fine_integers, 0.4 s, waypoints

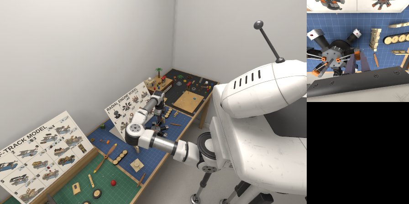R 496 -410 111, -2 0 -100, -30 -95 1, 15. Base. Camera 429 389 965, 10 -75 -65, -99 -11 -3
49647,-41013,11146,30983,-4728,-307,1513,0,0,0

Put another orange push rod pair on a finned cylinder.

49648,-41009,10903,30967,-4727,-181,961,-30,18,0
